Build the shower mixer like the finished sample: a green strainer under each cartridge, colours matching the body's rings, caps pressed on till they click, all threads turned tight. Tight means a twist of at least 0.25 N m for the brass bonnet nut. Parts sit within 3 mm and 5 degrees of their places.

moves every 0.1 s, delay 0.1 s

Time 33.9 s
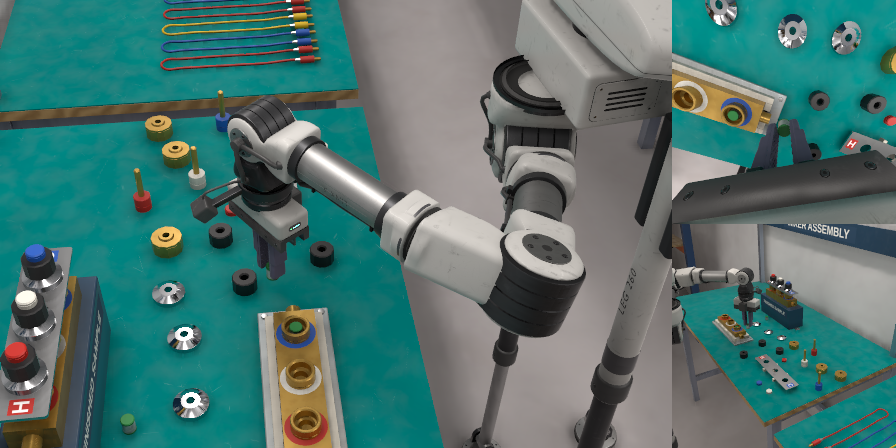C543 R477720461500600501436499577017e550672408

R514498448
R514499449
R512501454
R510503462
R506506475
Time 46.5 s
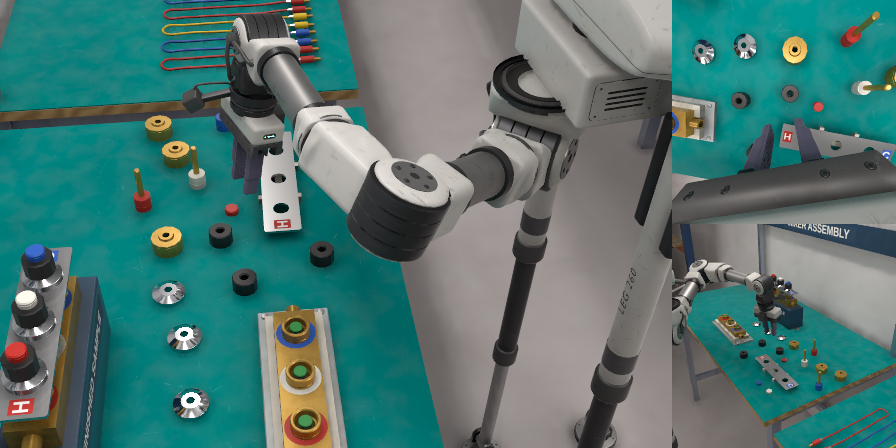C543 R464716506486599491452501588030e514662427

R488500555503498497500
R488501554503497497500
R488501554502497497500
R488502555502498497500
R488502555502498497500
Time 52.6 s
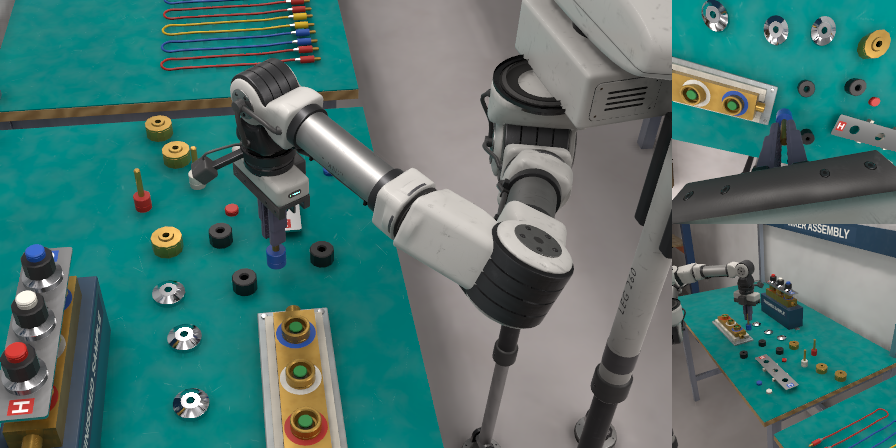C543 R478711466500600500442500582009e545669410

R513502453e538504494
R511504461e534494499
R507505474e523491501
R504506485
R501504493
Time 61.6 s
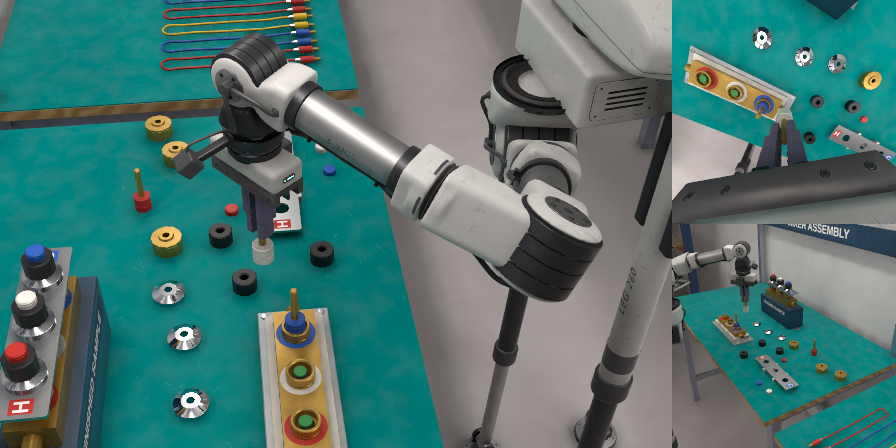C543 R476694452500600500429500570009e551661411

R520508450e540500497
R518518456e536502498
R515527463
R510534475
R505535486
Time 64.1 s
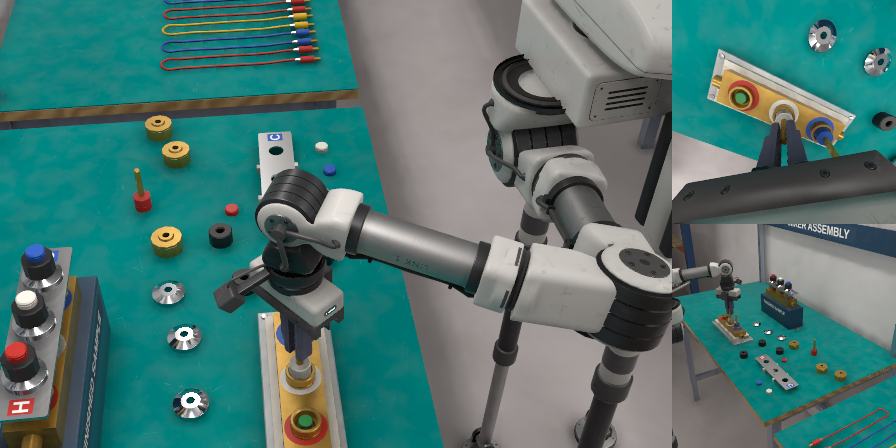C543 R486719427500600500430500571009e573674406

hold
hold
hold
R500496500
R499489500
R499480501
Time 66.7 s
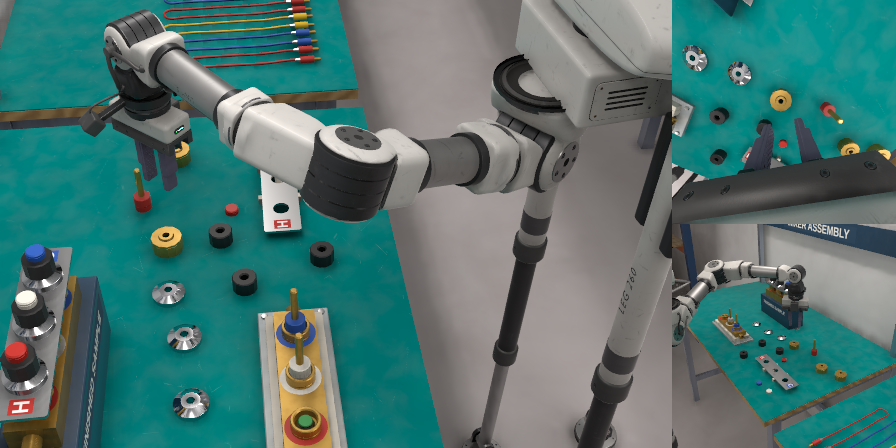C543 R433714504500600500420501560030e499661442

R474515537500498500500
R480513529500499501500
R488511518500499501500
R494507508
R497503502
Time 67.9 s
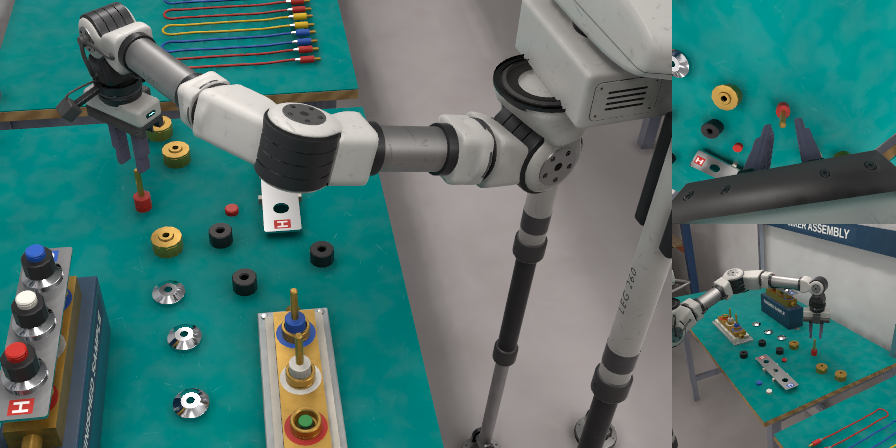C543 R421722522500600500417500556030e486667460

R500520499e499506498
R499518499
R500512500
R500507500
R500502500
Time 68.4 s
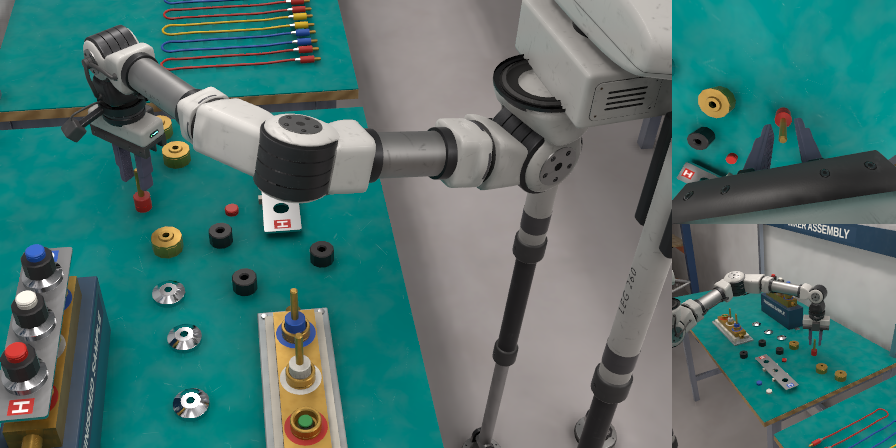C543 R421731522500600500417500556030e486670459

R500500500
R500500500500500500470
R500500500
hold
hold
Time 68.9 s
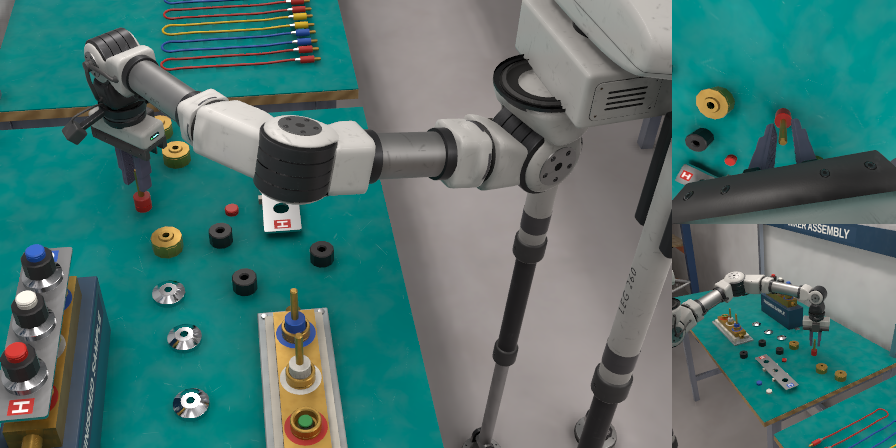C543 R421731522500600500417500556014e486670459

hold
hold
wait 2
R501494498
R504488494
R510481484
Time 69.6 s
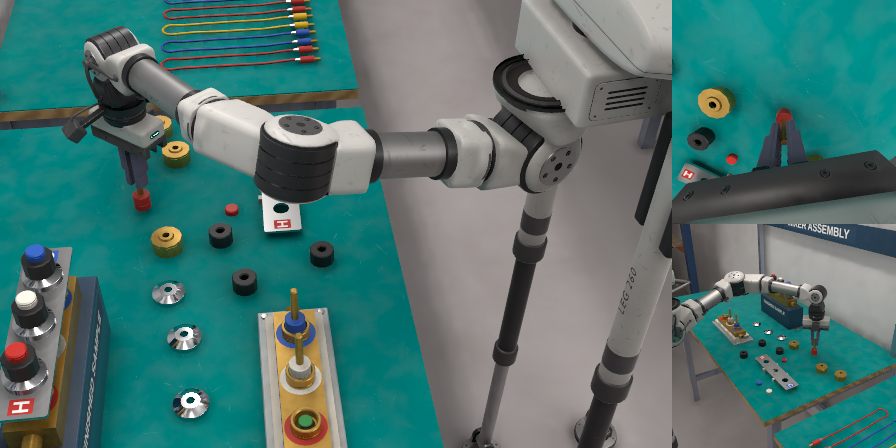C543 R421730522500600500417500556008e486670459

R515477473
R520475464
R524476460
R525477458
R525478457
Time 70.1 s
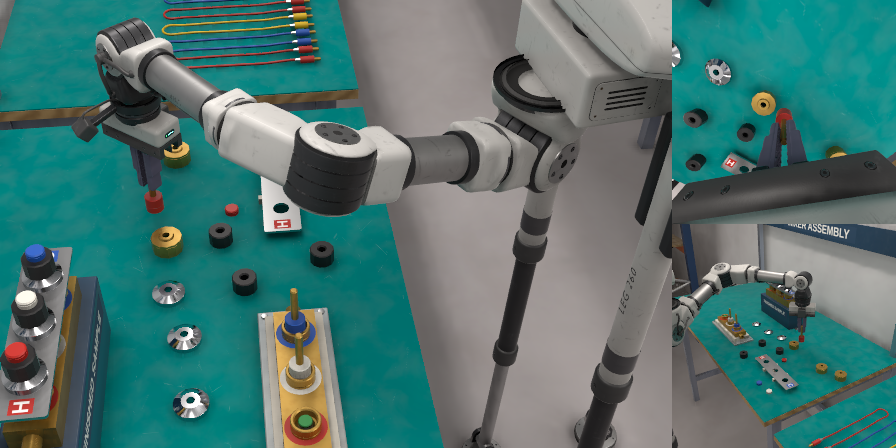C543 R431718505499600500417499556008e496663445

R526479456e532496466
R526480456e531505467
R526482455
R525483455
R526483455
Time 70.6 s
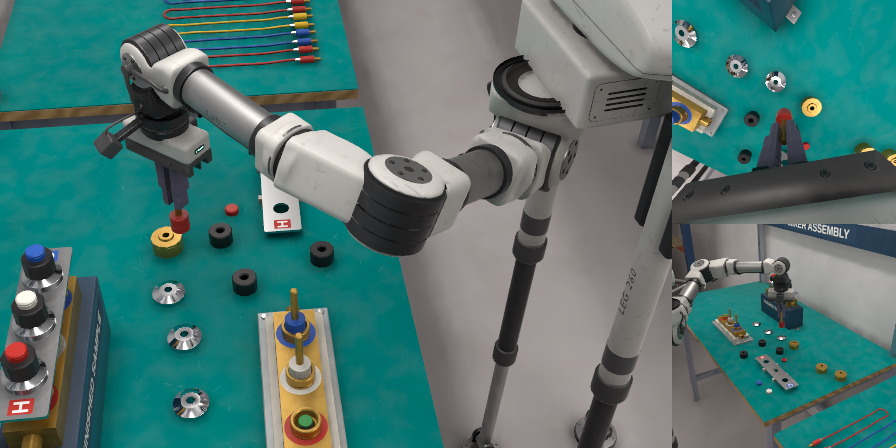C543 R444708482499600500417500556008e513661428

R526484455
R526485454
R527486454
R527488455e541495485
R527489454e542494488
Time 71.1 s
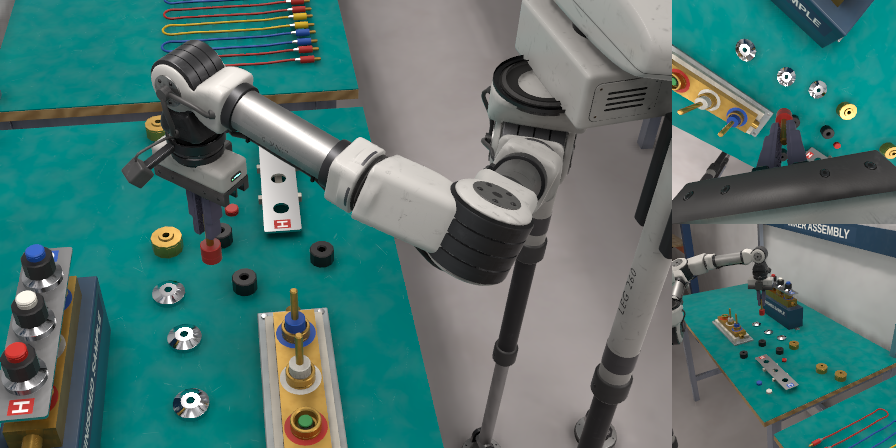C543 R459700458500600500417500556008e534660416

R527490454500501499500e540498489
R527493454
R527495453
R527498453
R528502453
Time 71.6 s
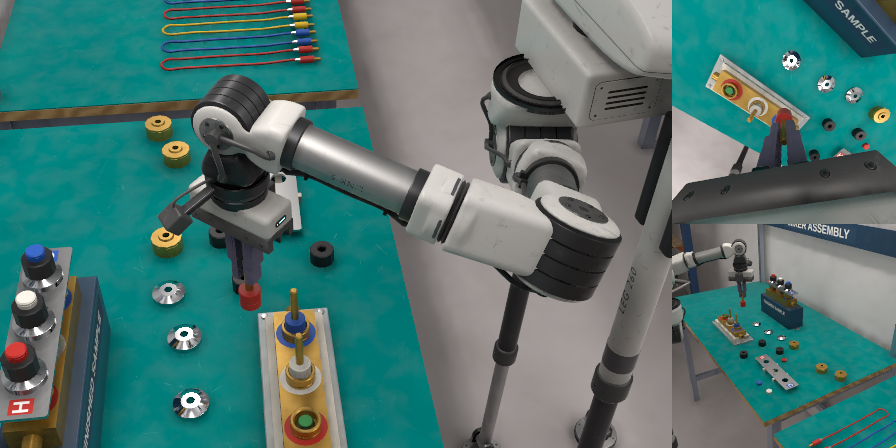C543 R473695433500600500418500557008e555660410

R527508454e535509496
R525516457e534507498
R523524461e529511498
R517530472e523515497
R510532483e514518496
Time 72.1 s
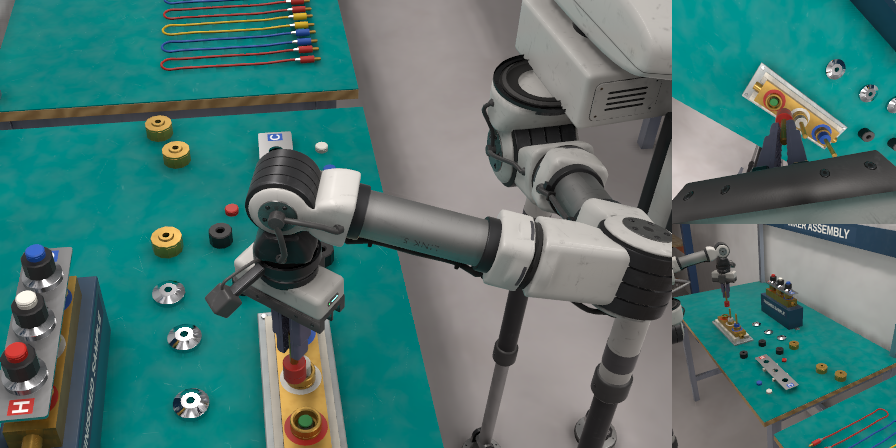C543 R486703411500600500418500557008e573666408

R504526492e507514497
R501517497
R500508500
R500502500
hold
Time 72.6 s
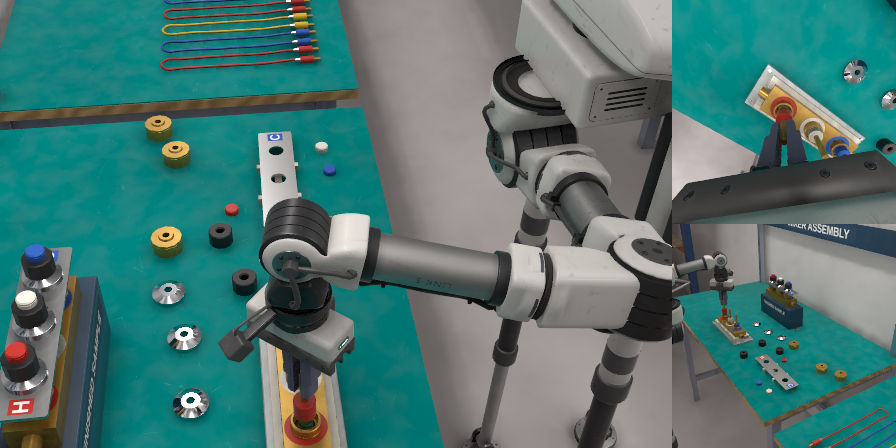C543 R488713408500600500418500557008e577672407

hold
hold
R500504500500501500500
R500509500
R500511500
R500510500
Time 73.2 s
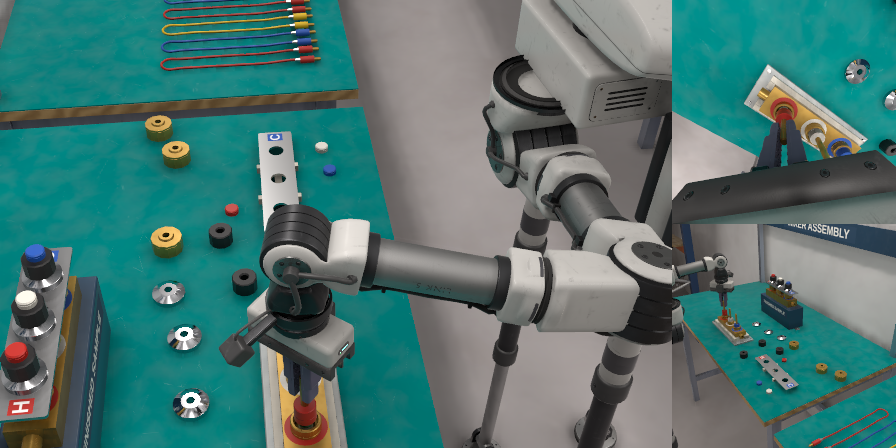C543 R488716408500600500418500558008e577673407

R500508500
R500507500
hold
hold
R500500500
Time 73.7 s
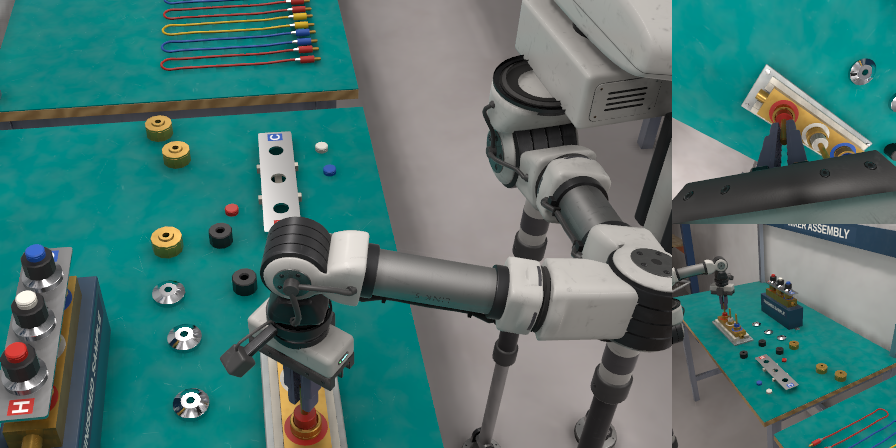C543 R488719408500600500418500558008e577675407

hold
hold
R500500500500500500511
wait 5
R500497500
R500490500
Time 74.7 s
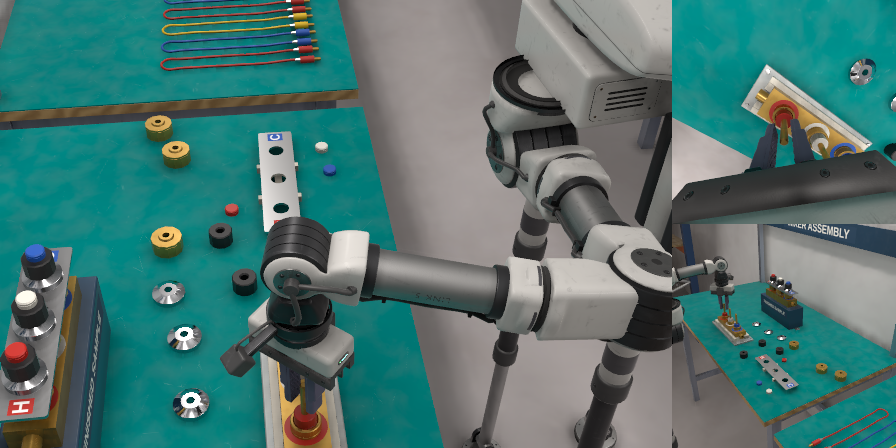C543 R488719408500600500418500558019e577675407

R500479502500499500500
R498468504500498500500
R493465511500492501500
R486469523500483500500
R480479534500474500540
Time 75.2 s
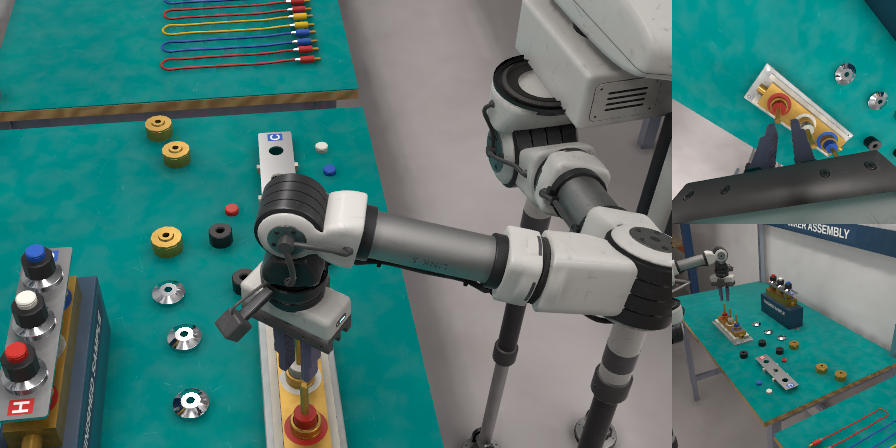C543 R486705411500600500414500551019e575668408

R475489542500469500540
R473499545500466500540
R472505546500465500540
R472509546500465500527e466495504
R473512546501465501500e464499505
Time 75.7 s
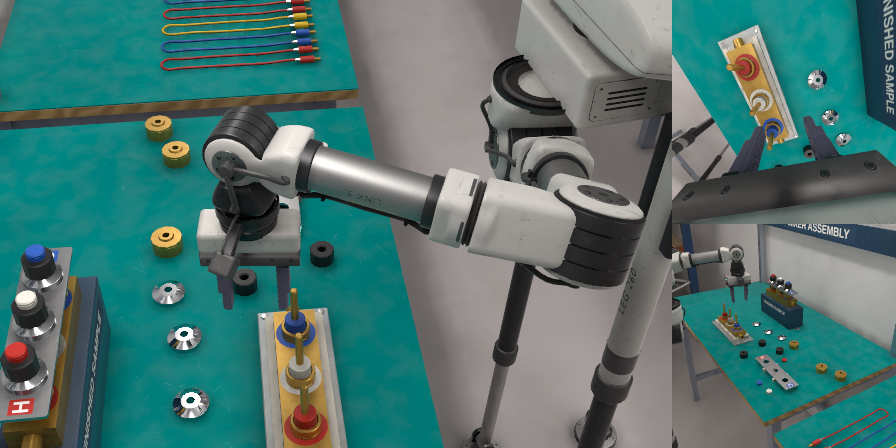C543 R473703434501600499400501494061e561657411

R473515545501465501500e462504505
R473516544500465500500e460506506
R473517544500466500500e458511507
R473519544500467501500e459512509
R474520544500467501500e460506514
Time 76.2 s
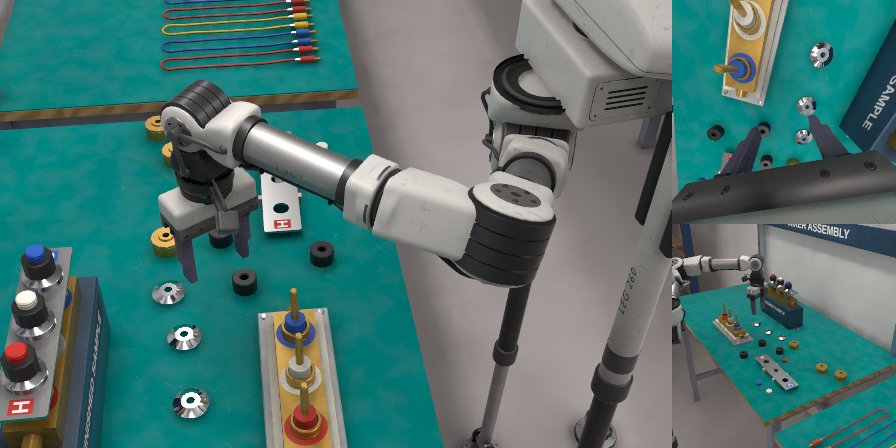C543 R458711457501600500422500437066e540659414

R474520543500467501500
R475521543500467500500e460507519
R475522543500467500500e459516519
R475523542500467501500e461513522
R475523542500468501500
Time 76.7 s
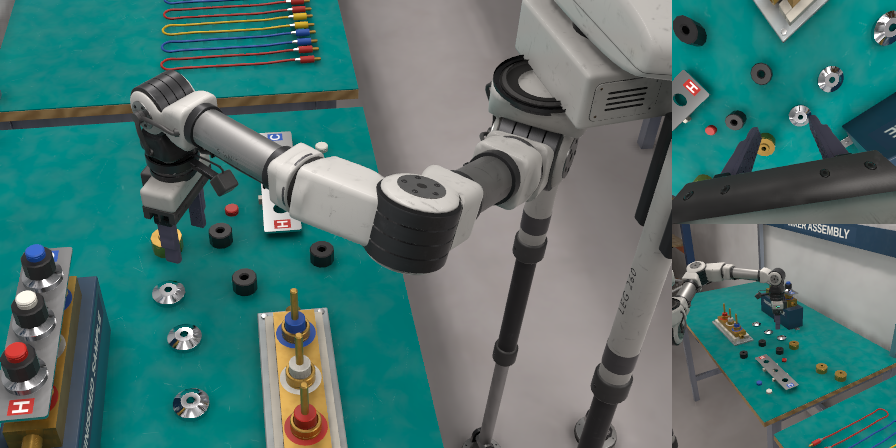C543 R445722480501600500472500404066e518664423

R477522539500470501500
R480521533501474501500
R485517524501481501500
R491512516500488500500
R495507508500494500500
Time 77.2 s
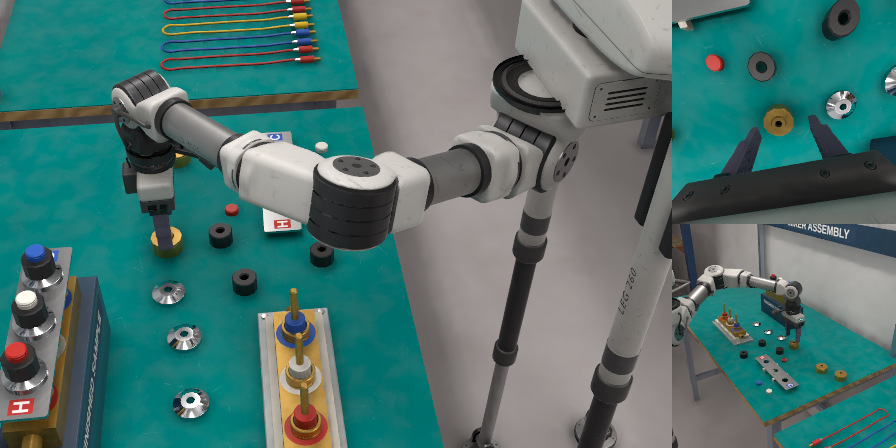C543 R434733497500600500517500401066e502667436

R498503503
hold
R500500500
hold
hold
R501504500500499500500
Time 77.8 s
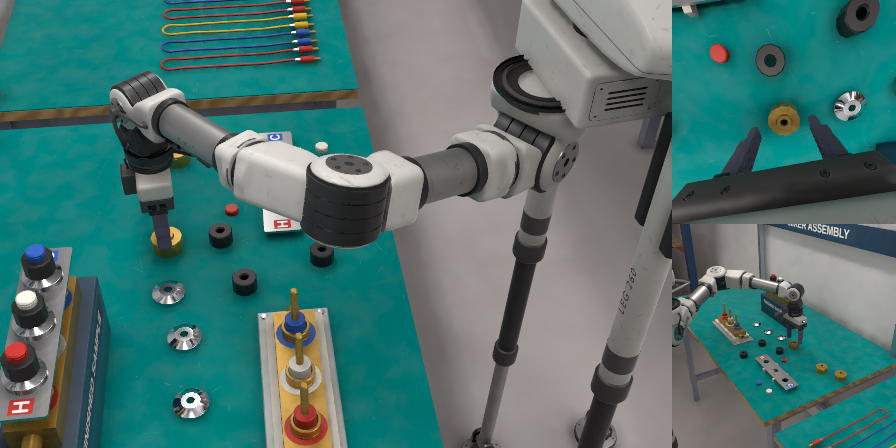C543 R434734499500600500520500402066e500668437

R502508500
R501513500
R500516500
R500514500
R500509500
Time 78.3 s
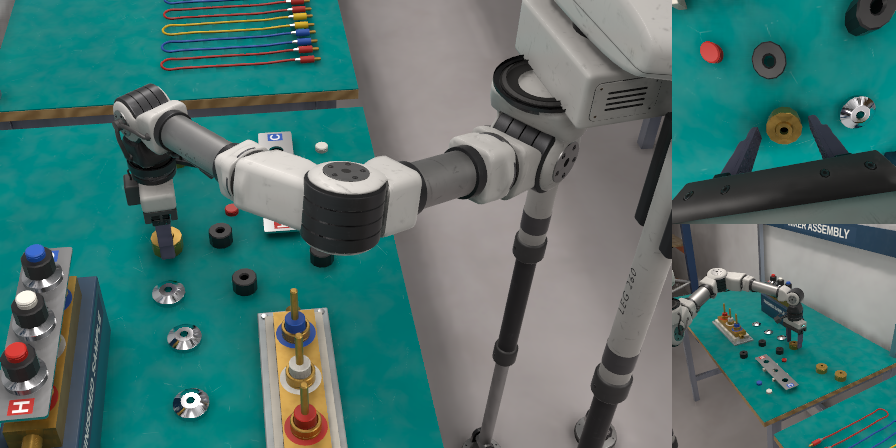C543 R434740499500600500521500402066e500670437

R500504500
R500502500
hold
R500500500500500500470
hold
hold
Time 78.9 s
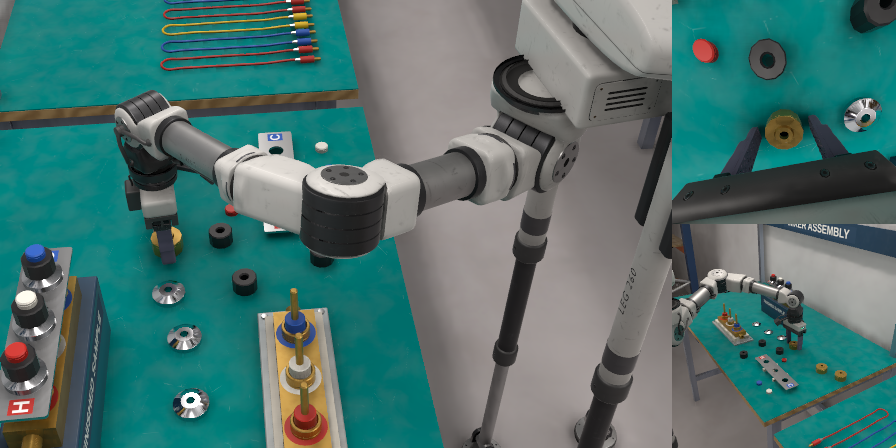C543 R434742499500600500521500402066e499671437

hold
hold
hold
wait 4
R501494498500499500500
R504488494500496500500
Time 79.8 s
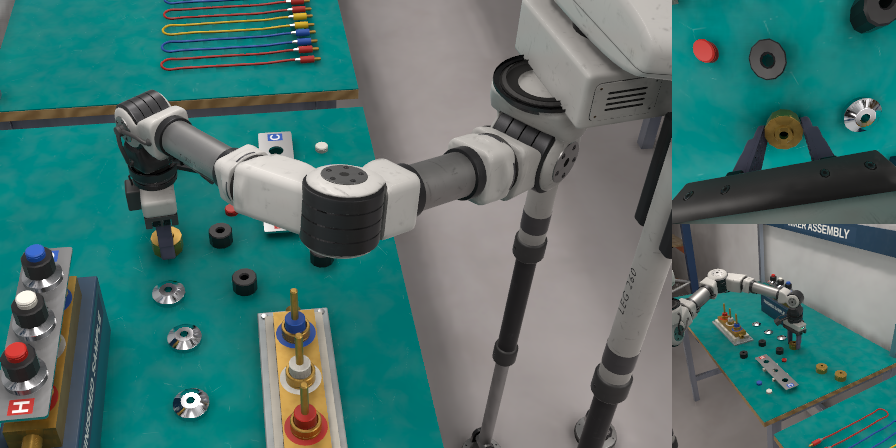C543 R434742499500600500521500402047e499671437

R510480484500487500500
R516475473500478500500
R521473464500472500500
R524474460500468500500e536487474
R526476458500466500500e538496472
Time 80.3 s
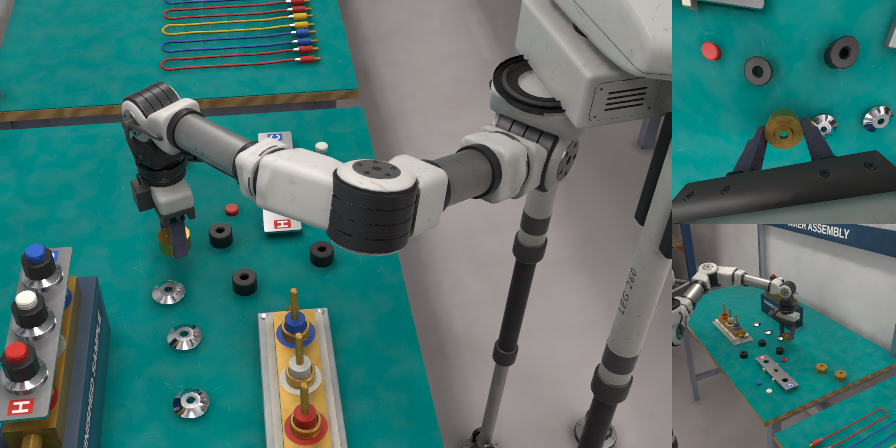C543 R440732488500600500548500412047e509663430

R526478457500466499500e538503473
R526478456500466499500e538503476
R526479456500465499500e541495480
R526480456500465500500e543490484
R526480456500465500500e541499485
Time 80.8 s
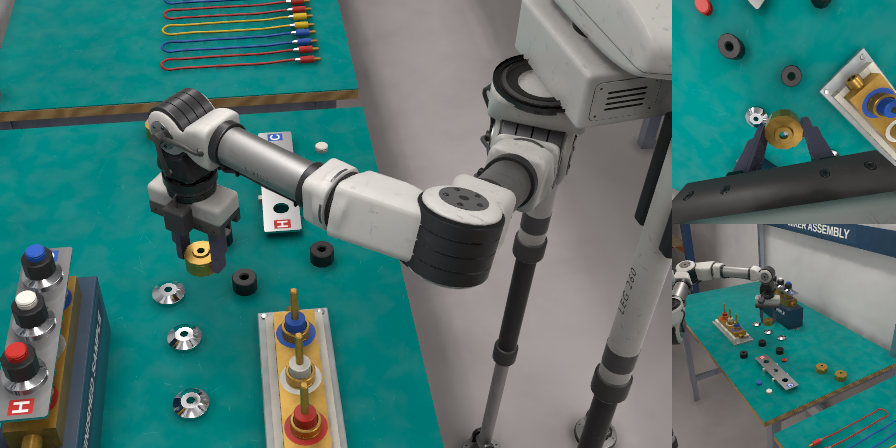C543 R454720466500600501590500457047e531662417

R527481456500465499500e540501487
R527482455500464499500e541495491
R527482455500464500500e542487496
R527483455500464500500e541486499
R527485455500464499500e539486502
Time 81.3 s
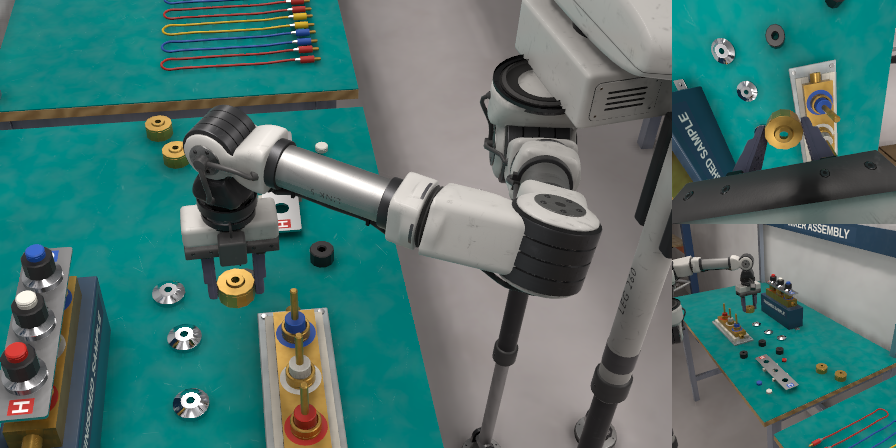C543 R468710442500600501598500522047e553659411

R527487454500464499500e536489503
R527489454499464500500e533499500
R527491454499464500500e530507498
R525498459500467500500e525507499
R520504467500473499500
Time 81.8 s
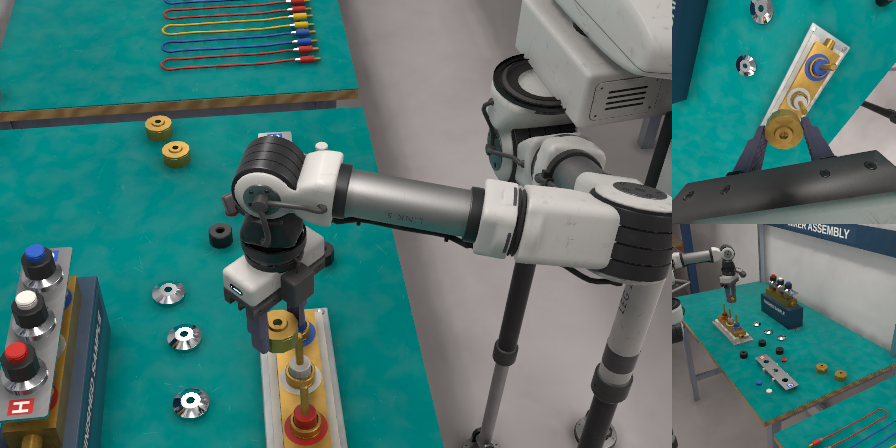C543 R482703418499600500563500577047e572657411

R513509479500483499500
R506510490500492500500
R502507497
hold
hold
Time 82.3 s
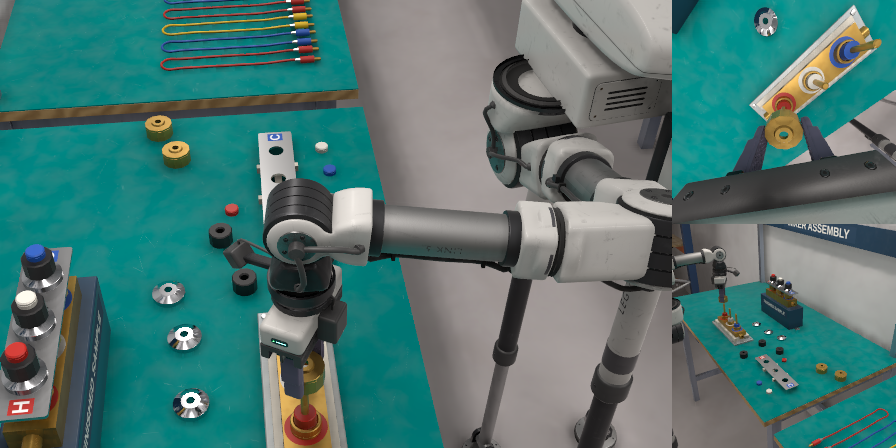C543 R489707408500600501539500592047e579658412

hold
hold
R500505500
R500510500
R500515500
R500517500
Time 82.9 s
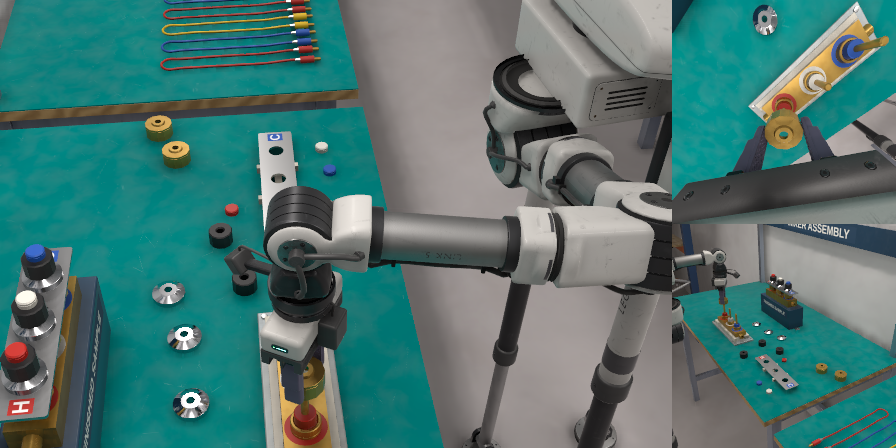C543 R489710408500600500539500592047e579659411

R501515500
R500512500
R500514501
R500519501
R500522500
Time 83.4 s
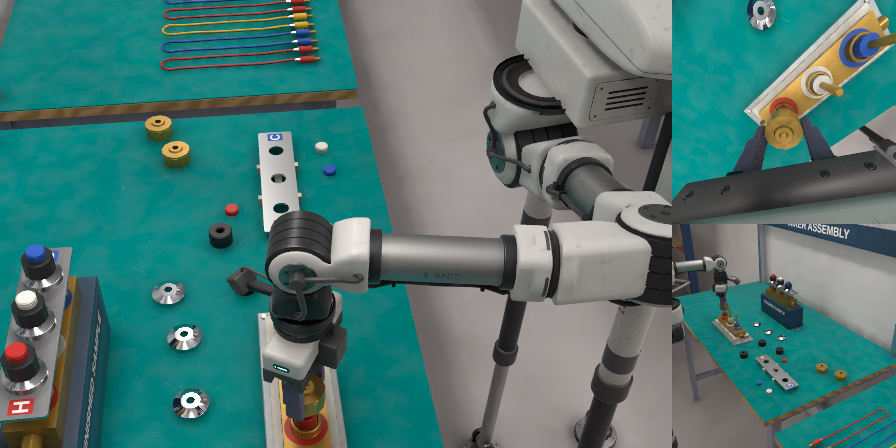C543 R489718408500600500539500592047e579662410

R500521499
R500515500
R500509500
hold
hold
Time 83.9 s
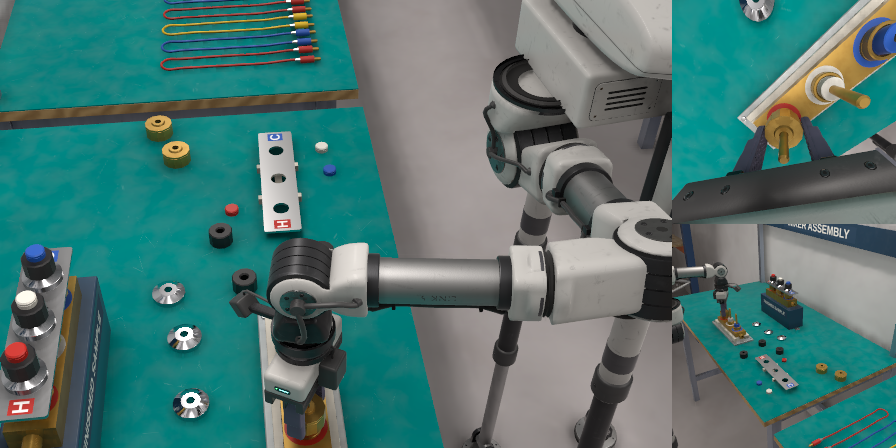C543 R489726408500600501540500592047e579666409

hold
R501500500500523500500
R501500500500545500500
R501500500500555500500e499516496
R501500500500556500500
R501500500500556500500
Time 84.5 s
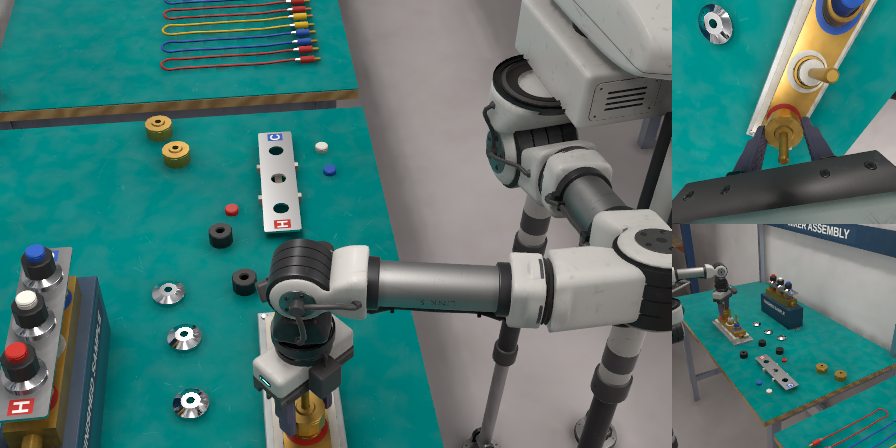C543 R489726408500600501580500561047e579670408

R501500500500556500500
R501500500500556500500
R501500500500556500500
R501500500500556500500
R501500500500556500500
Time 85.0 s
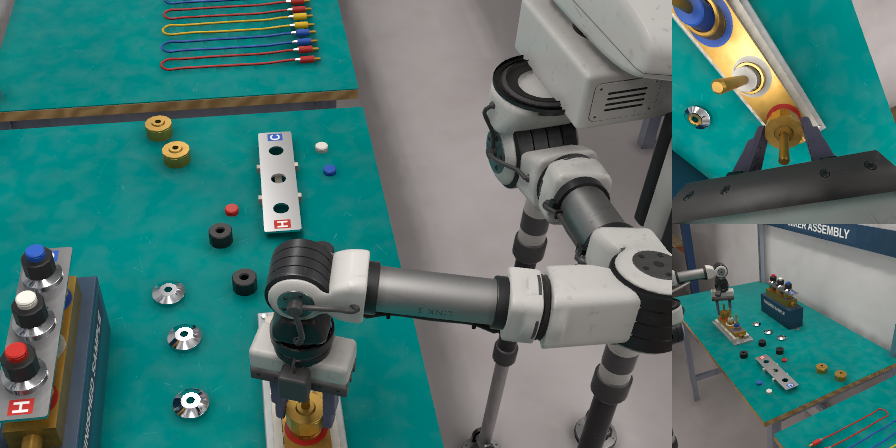C543 R488726408500600500593500464047e579676406

R502501500500556500500e500513498
R502501500500554500500
R502501500500541500500
R502501500500527500500
R502501500500520500500
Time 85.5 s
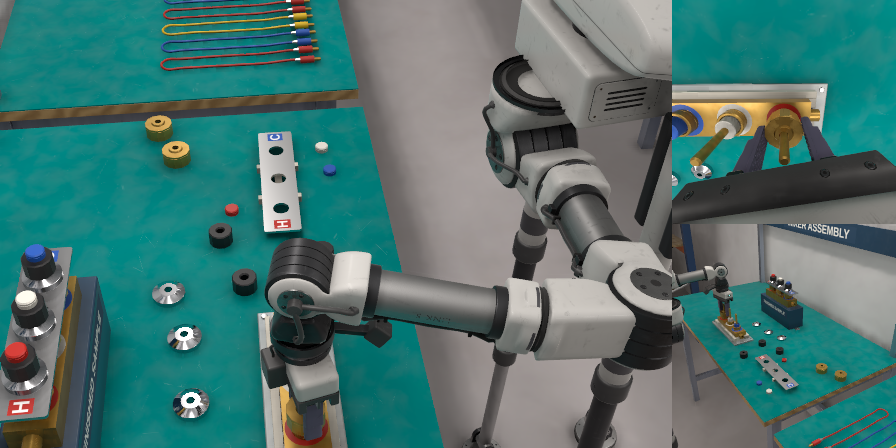C543 R488726408500600500527500404047e578681406

R502501500500519499500
R502501500500519499500
R502501500500521499500
R502500500500533499500e502493501
R502501499500547500500e501493501
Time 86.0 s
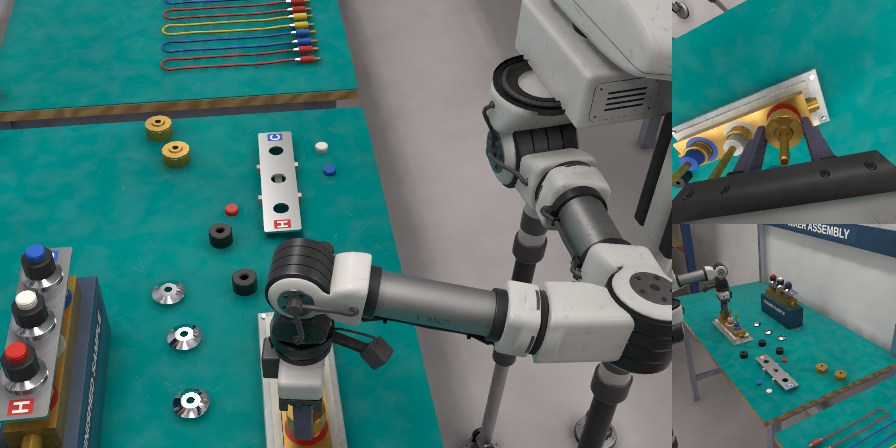C543 R488726408500600500491500400047e578682405

R502501499500554500500
R502501499500553499500
R502501499500541499500
R502501499500527500500
R502501499500520499500
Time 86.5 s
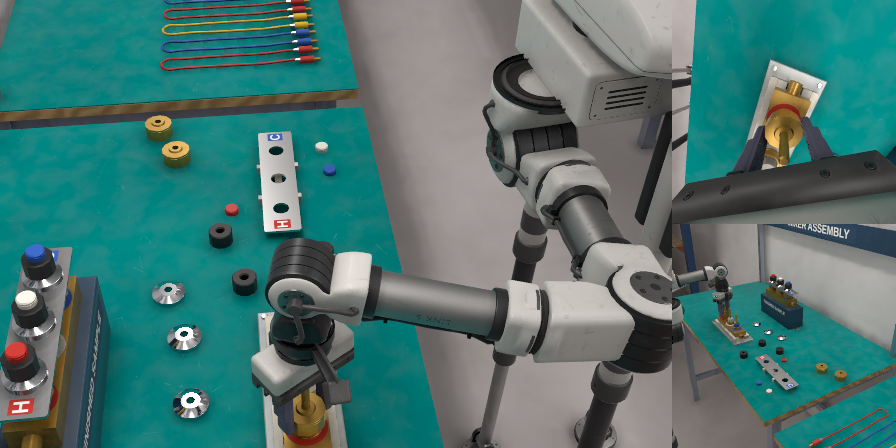C543 R488727408500600500419500441047e578682405

R502501499500519499500
R502501499500519500500
R501500499500521499500e502492501
R501500499500533499500e503487502
R501501499500547500500
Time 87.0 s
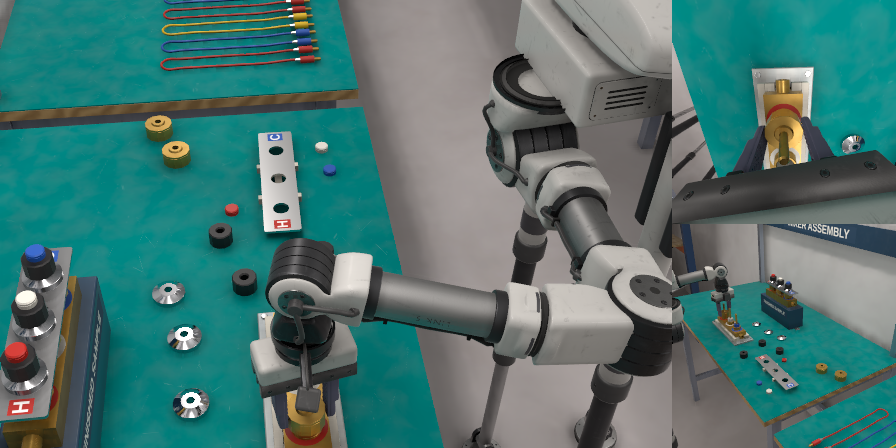C543 R488727408500600500403500474047e578682405

R501501499500554500500
R501501499500555500500
R501501499500556500500
R501501499500556500500e501492501
R501501499500556500500
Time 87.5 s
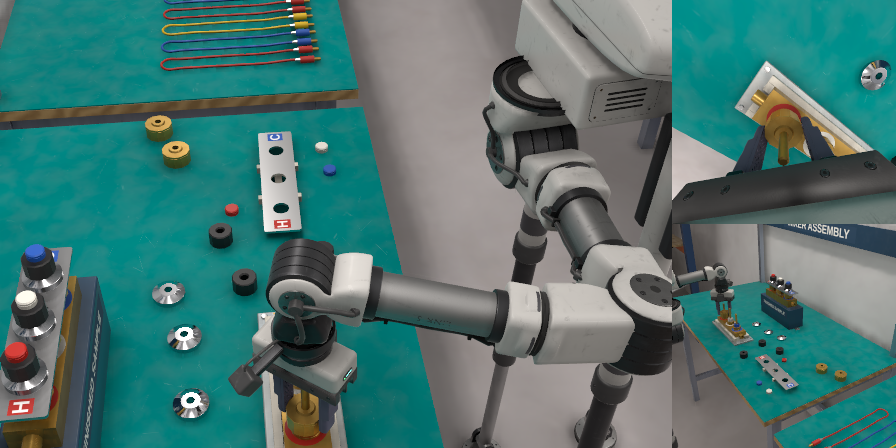C543 R489727408500600500422499562047e578683405

R501501499500552500510
R500501499500536500509
R500501499500518500500
R500501499500506500500
hold
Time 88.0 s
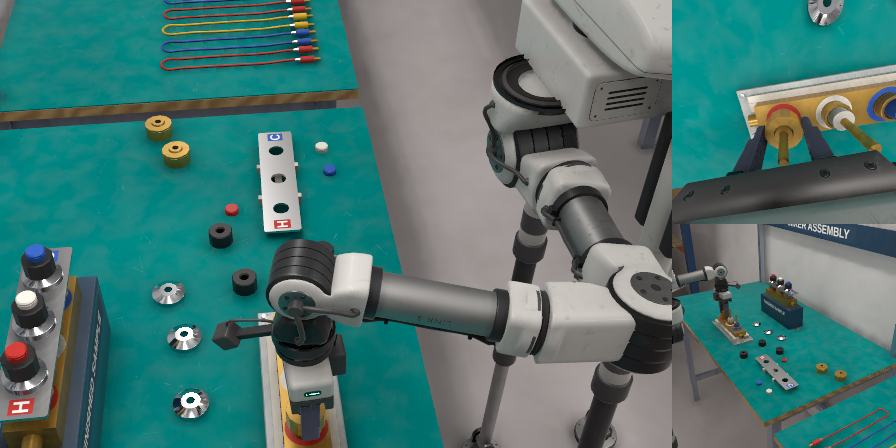C543 R489727408500600500485500599047e578682405

hold
hold
hold
R500500500500500500500
hold
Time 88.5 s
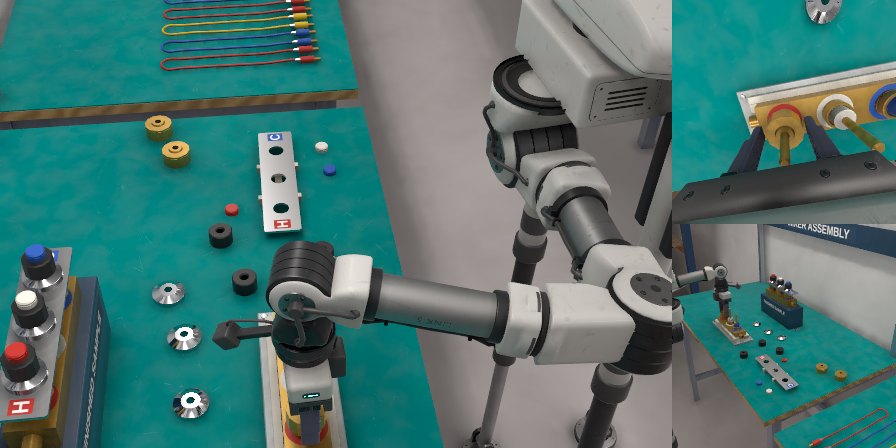C543 R489727408500600500486500599056e578682405

hold
R500500500500477500500
R500500500500455500500
R500500500500445500500
R500500500500444500500
R500500500500444500500
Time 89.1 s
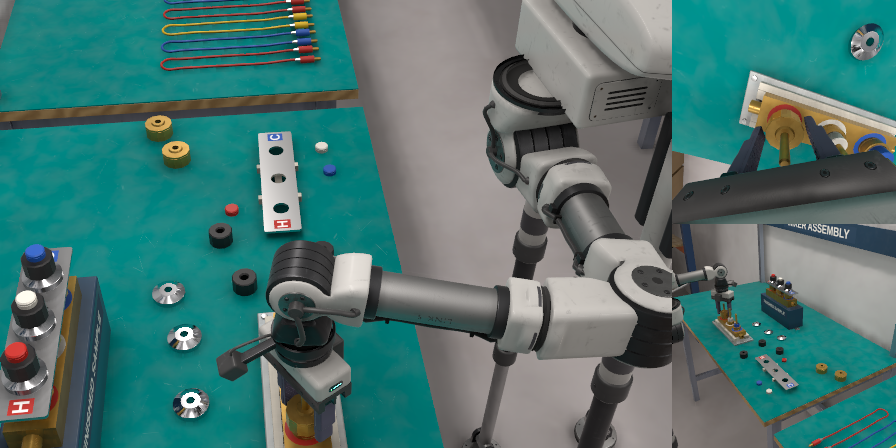C543 R489727408500600500431500572056e579680406

R500500500500444500500
R500500500500444500500
R500499500500443500500
R500499500500444500500e501485503
R500500500500444500500
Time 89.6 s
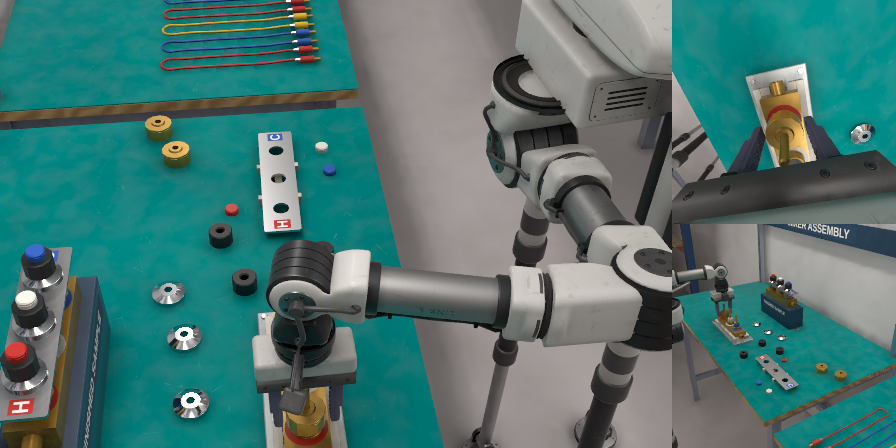C543 R489727408500600500402500478056e579675407

R500500500500444500500
R500500500500444500500
R500500500500444500500
R500500500500444500500
R500500500500444500500
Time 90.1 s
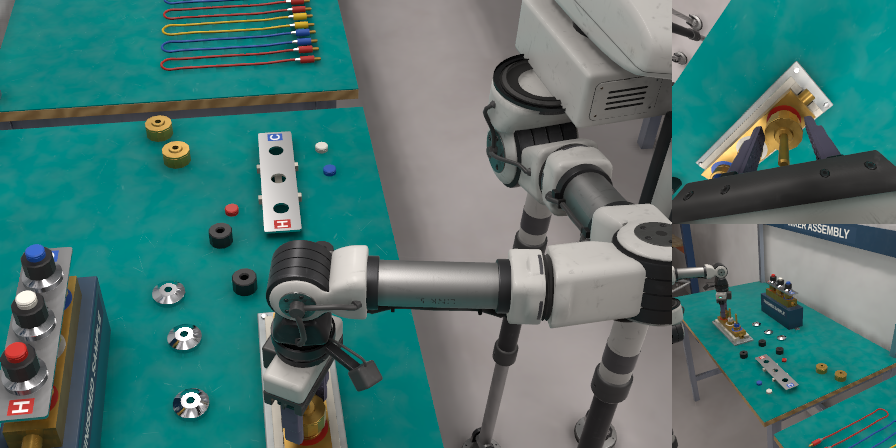C543 R489727408500600501468501405056e579667409

R500500500500444500500
R500499500500444500500e501498501
R500500500499444500500
R500500500499444500500e501503499
R500500500500444500500e501503499
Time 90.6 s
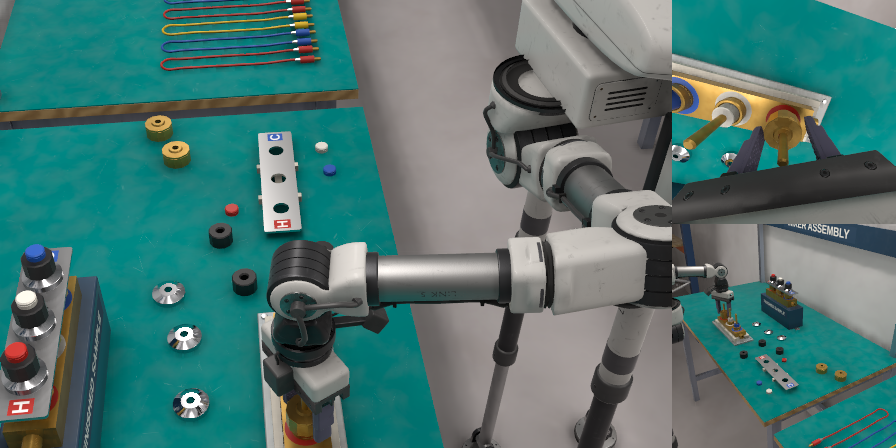C543 R489727408500600500564500423056e579663410

R500500500500444500500
R500500500500444500500e500500500
R500500500500444500500e501503499
R500501500500443500500e500500500
R500500500500443500500e500503499
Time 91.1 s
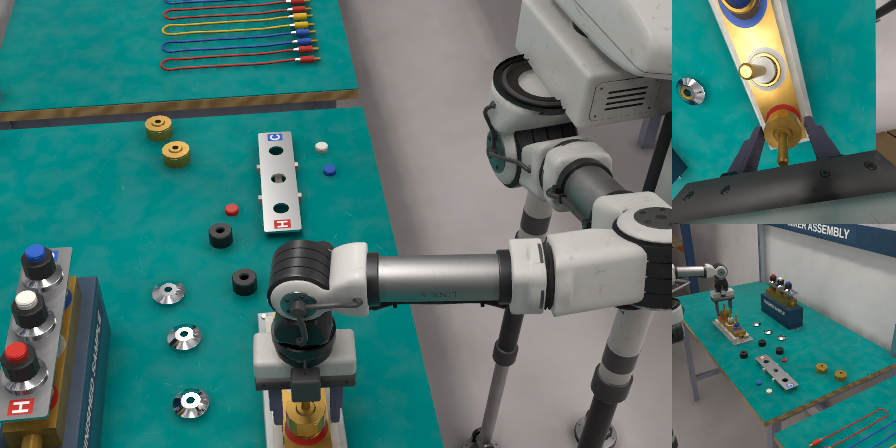C543 R489727408500600501599500515056e579663410

R500499501500444500500e500503499
R500500500500444500500
R500500500500447500480
R500500500500464500500
R500500500500486500500
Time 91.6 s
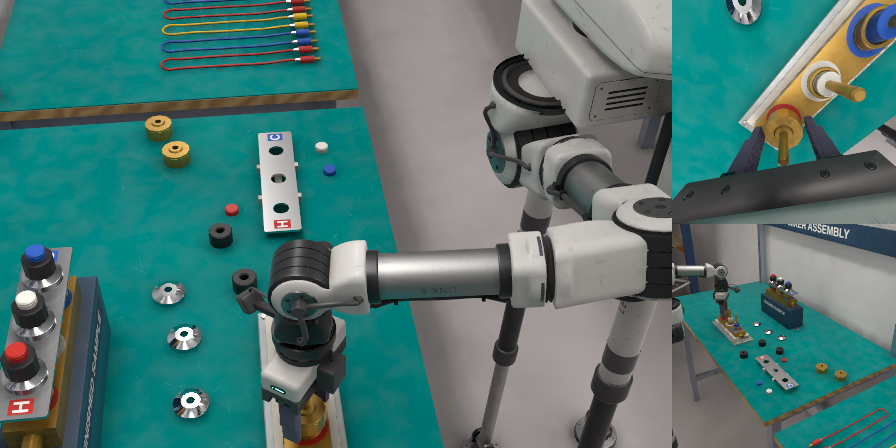C543 R489727408500600500543500590056e579661411

R500500499500517500500
R500500500500542500500
R500500500500554500500
R500500500500557500500
R500500500500557500500
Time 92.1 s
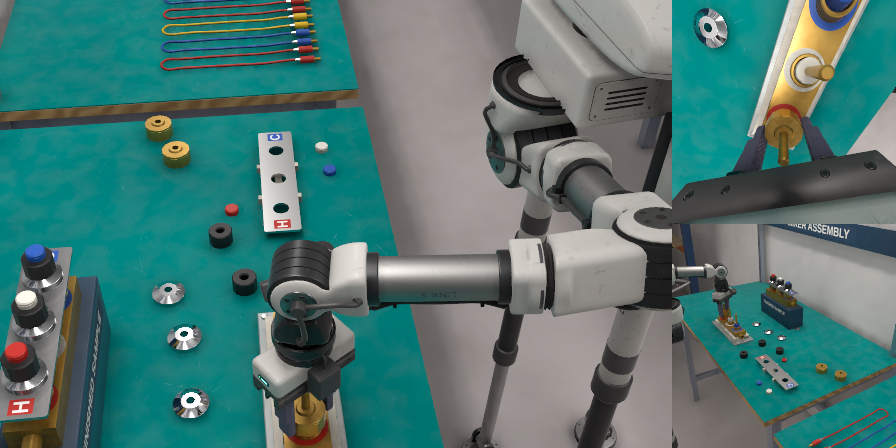C543 R489727408500600500583500556047e579663410

R500500500500557500500e500518495
R501500500500556500500
R501500500500556500500
R501500501500557500500
R501501501500557500500
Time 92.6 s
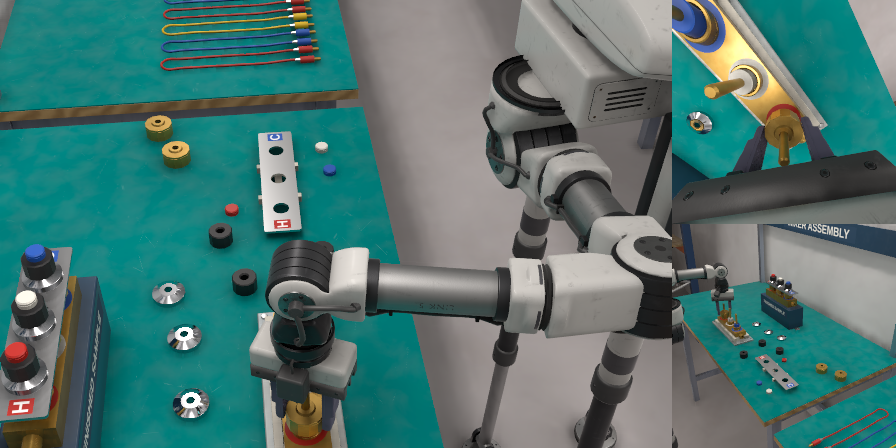C543 R488727408500600500591500458047e579671408

R501501500500557500500
R502501500500556500500
R502501500500556500500
R502501500500557500500
R502501500500557499500
